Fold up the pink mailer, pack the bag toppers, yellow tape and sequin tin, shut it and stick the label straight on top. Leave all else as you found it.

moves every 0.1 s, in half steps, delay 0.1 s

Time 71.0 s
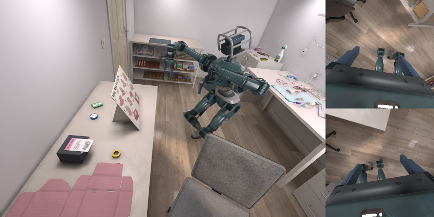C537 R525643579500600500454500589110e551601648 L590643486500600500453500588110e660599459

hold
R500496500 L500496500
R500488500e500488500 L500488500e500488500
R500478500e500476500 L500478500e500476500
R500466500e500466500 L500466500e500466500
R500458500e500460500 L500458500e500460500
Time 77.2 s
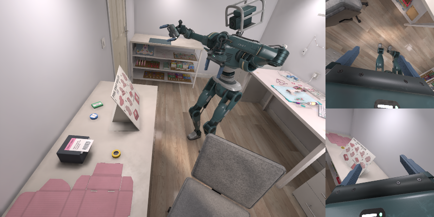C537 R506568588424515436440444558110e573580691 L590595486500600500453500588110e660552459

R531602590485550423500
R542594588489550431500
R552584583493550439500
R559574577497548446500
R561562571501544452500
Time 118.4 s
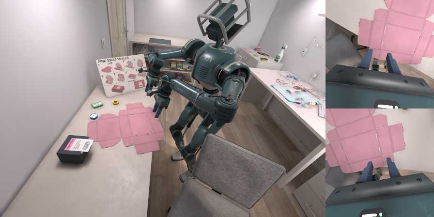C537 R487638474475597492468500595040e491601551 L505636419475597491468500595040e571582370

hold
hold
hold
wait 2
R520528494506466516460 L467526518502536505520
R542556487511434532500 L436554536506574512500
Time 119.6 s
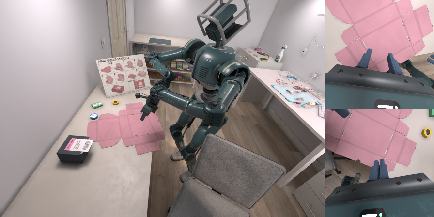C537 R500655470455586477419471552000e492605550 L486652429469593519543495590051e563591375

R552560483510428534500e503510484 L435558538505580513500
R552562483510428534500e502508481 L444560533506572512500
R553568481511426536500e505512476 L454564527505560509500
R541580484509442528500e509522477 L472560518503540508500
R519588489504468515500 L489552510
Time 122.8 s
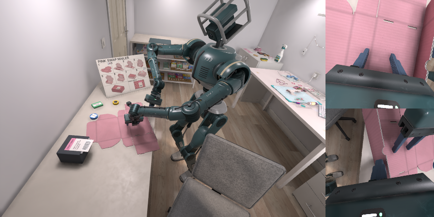C537 R491669455477586455414460468000e488587545 L468678439483588545594500535059e547609397

R459538489509500477500
R467540491507502481500
R469542492
R470548492503502499500
R474550494
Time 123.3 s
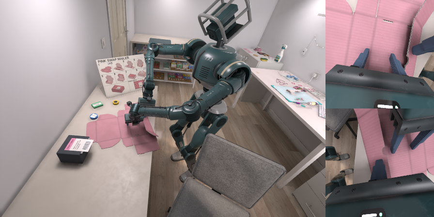C537 R485673453491591459409476466000e489585539 L468677439483588544594501535059e547609397

R481554498
R481554498 L504524502
hold
hold
hold
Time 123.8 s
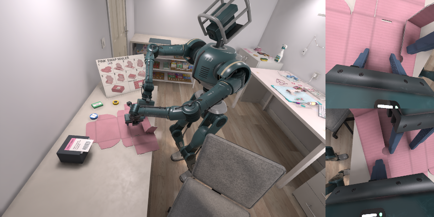C537 R484675453490591459409475466000e489587538 L468677439483588544594501535059e547609397

hold
R489534499
R496512503499502506500e500496496
R507486508498502514500
R528470516494500522500
R548464521491500529500 L504522500498500499500
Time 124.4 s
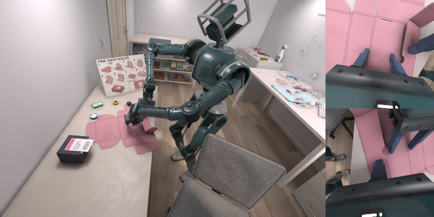C537 R485674453485590458410470467000e489584539 L468678439483588545594500534060e547609397

R560478522488500534500
R565494527488502530540
R564512557508506493500
R558522592531510455540
R539526608544508441540e500470551
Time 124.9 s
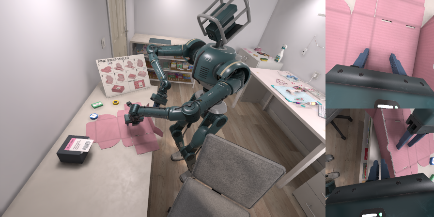C537 R501669463469584455417453470012e489589547 L468678439483588545594500534060e547609397

R522524606546502440539e505500564
R512516572532498456500e506516547
R506506529e504512520
R500502504503500495500
hold
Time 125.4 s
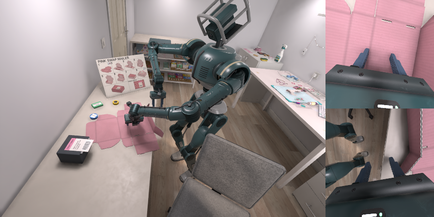C537 R507673484505598483406499466057e489587559 L468678439484588545594500534060e547609397

hold
R468502511501498498500
R427500527501494498500
R416498527500494500500
R431498509
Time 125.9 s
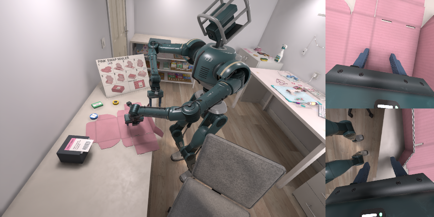C537 R500673487507598484407500464060e490586562 L468678439483588545594500534060e547609397

R444500491
R454500480
R462500468
R469500459e493500459
R481500451e493500450
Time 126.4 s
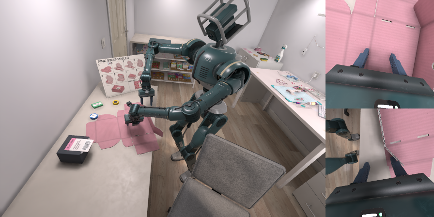C537 R486672484507598484407500462060e490587560 L468678439483588545594500534060e547609397

R492500447
R503500453
R513502460500500500480
R513506453
R509508440500500500469
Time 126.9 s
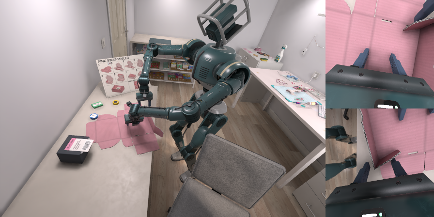C537 R485672472507599484407500463055e489588548 L468678439484588545594500534060e547609396

R509506453
R512504484498500499477
R511502501
R505502504500500500500
R502502501500500500497
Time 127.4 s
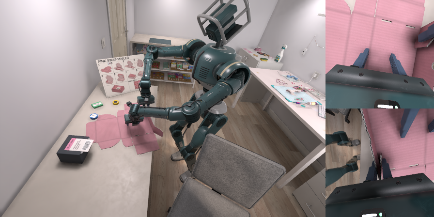C537 R488673464507598484407500463014e489590541 L468678439483588545594500534060e547609396

hold
R500502500
R500502500500500500519
R497502501
R494502499501500498524
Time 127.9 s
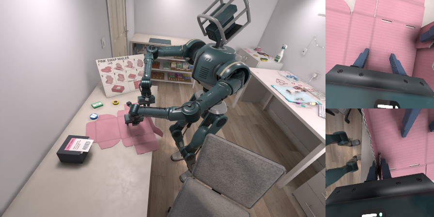C537 R489673464506598483407500463017e489590542 L468678439483588545594500534060e547609396

R491496496e500492491
R487486494500500500510
R486476493
R487468496
R490458497
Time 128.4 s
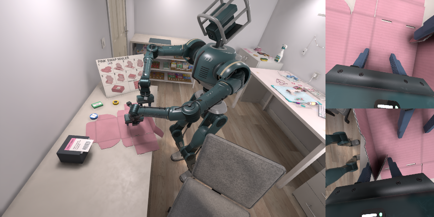C537 R487670463506598484407500463045e489587541 L468678439483588545594500534060e547609397

R494452499500500500460
R474464503497526501460
R445484509492564503460e499484526
R427496514487584505465e499486530
R424498515486588507500e499490526
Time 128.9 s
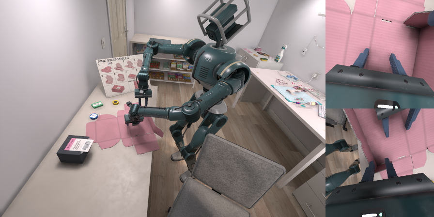C537 R480660464501598480401498485026e488582545 L468678439483588545594500534060e547609397

R426498516487590505500e499494520
R425496517486590507500e498498513
R424498519486590507500e500496504
R423500521485590504500
R422516525487580505500
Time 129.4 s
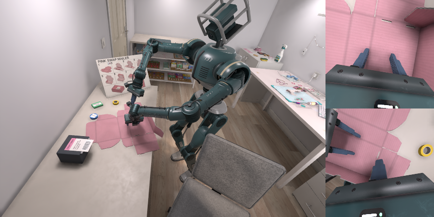C537 R460659469475594477423495564000e488580549 L468678439483588545594500534060e547609397

R421540531489564504500
R426564534494540504500
R437582534497516501500
R457584524e505546485
R480572510e505536480
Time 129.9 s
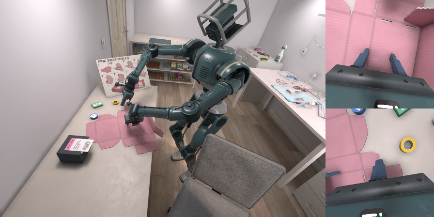C537 R440671477462591485463500593000e489590547 L468678439483588545594500534060e547609397

R496546500
R500522500
hold
hold
hold
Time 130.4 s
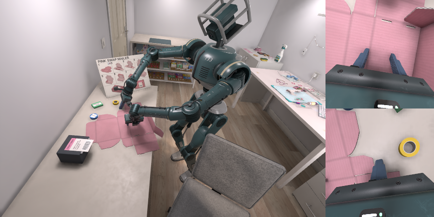C537 R438679479462591484463500593000e489594545 L468678439483588545594500535059e547609397

R502512496
R503504493
R507502486
R509500480
R504492487
R502482492
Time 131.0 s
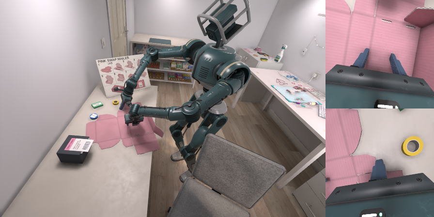C537 R439679477462591485463500593000e489594544 L468678439483588545594500535059e547609396

R503474490
R503474488
R504472487
R506470483496500498500
R507470477493500497500
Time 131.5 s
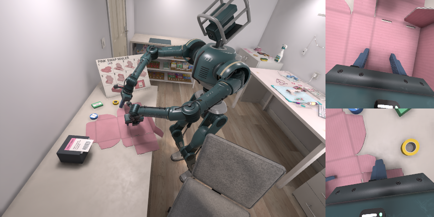C537 R439672476462591485463499593000e489591545 L468678439484588545594500535059e547609397

R508474473489498495500
R514480460486498493500e499492497
R521486448483500494500e500494487
R525496439481498493500
R520502443480500491500
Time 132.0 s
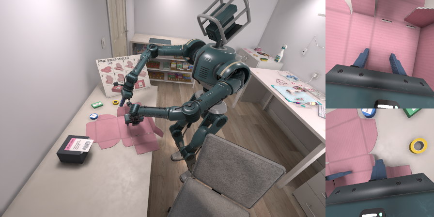C537 R443665467466591476463510592000e489588544 L468678439484588545594500535059e547609397

R520512450480500491500
R516520452481500493500
R515530459481500493500
R513538464484500492500
R508538475489500495500
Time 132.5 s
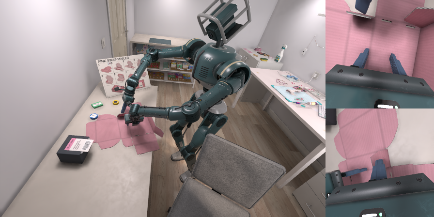C537 R448669454472587460465529589000e490595540 L468678439483588545594500535059e547609397

R503532484
R502524492
R500516496
hold
R498502499
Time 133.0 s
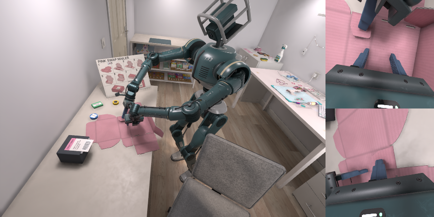C537 R450676450474586456465534587000e492600537 L468678439483588545594500535059e547609397

R497486505
R493470514502500501500e490470517
R486460529510500503500e489460519
R480458542519500507500e490458517
R475468552523498509500e492462516
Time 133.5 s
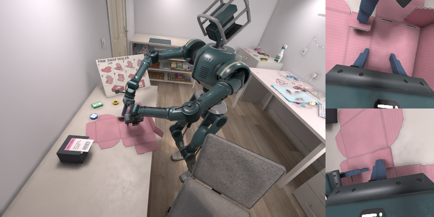C537 R449670453473587458465531588000e490595540 L468678439483588545594500535059e547609397

R473484556523500509500
R483494536515500505500
R494500513
hold
hold
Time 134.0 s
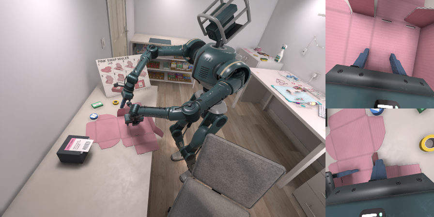C537 R444665463468590472463516592000e489589543 L468678439483588545594500535059e547609397

hold
hold
R498506499
hold
hold
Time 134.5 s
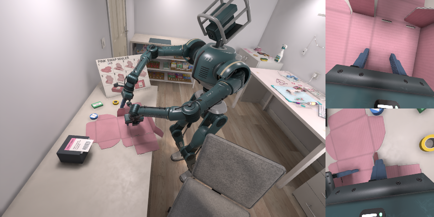C537 R444665463468590472463516592000e489589543 L468678439483588545594500535059e547609397

hold
R519470502503500499540 L505486494
R543446503507500495540 L504448487498498499500
R575456487515500492540 L501414483499496502500
R601484469522498486540e502472450 L510410483498496499500
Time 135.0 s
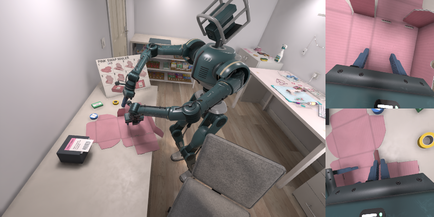C537 R449660464469591474463514592012e488585545 L469673438484588544594500535060e548607394

R611506458526498483539 L537428478495498497500
R600520462525498485500 L569450475491498496500e547456438
R567552476515498492500 L596474475486498493500
R527582491506500496500 L611488477484500492500
R504582500 L615496477484502492500
